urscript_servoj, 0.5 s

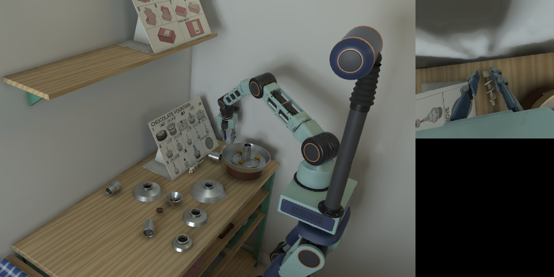R joints 21 64 -11 67 -11 39 66, 602 -379 842, 5 -34 -94, -99 -13 -1, 34. Torso joints 399. Base. Camera -223 1291 1897, 43 -75 -50, -85 -53 6
servoj([0.3612, 1.1131, -0.1962, 1.1755, -0.1935, 0.6721, 1.1521])
rq_move(192)
set_torso([0.399])
set_base([0.000, 0.000, 0.0000])

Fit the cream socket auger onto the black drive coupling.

servoj([0.3583, 1.1818, -0.2044, 1.1442, -0.1867, 0.6399, 1.1731])
rq_move(180)
set_base([0.000, 0.000, -0.0004])
